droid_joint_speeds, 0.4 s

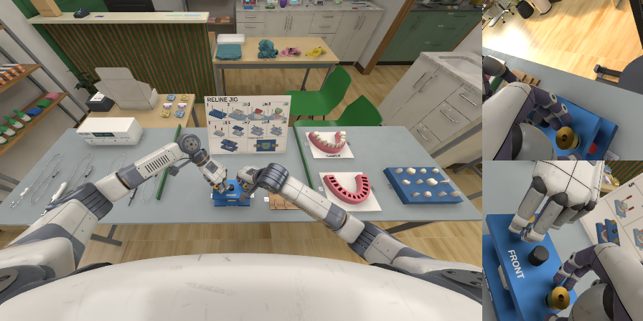R joints 21 26 -53 116 21 -71 21, 429 -21 97, 0 -1 -100, 77 64 -1, 36, tips 15 22 124, 24 72 126, 7 72 125, -10 41 64, -21 39 58. L joints 42 36 -60 94 88 -80 -77, 429 104 98, 0 1 -100, 52 86 1, 35, tips 15 -22 125, 24 -72 126, 6 -72 126, -10 -41 64, -21 -39 59. Torso joints 871. Base. Head 0 54. Camera 123 0 713, 58 0 -81, 0 -100 0

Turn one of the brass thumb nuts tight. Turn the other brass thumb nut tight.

[0.70, 0.15, -0.37, -0.59, 1.90, 0.19, -2.34, 0.63, 0.000, 0.000, 0.000, -0.002, -0.002, 0.000, 0.000, 0.000, 0.000, 0.000, 0.000, 0.004, 0.000, 0.001, 0.003, -0.63, 0.27, 0.35, 0.73, -1.23, 0.80, 2.26, 0.63, 0.000, 0.000, 0.000, 0.000, 0.000, 0.000, 0.000, 0.000, 0.000, 0.000, 0.003, 0.003, 0.000, 0.000, 0.000, 0.000, 0.000, 0.000, 0.000, 0.00, 0.00]
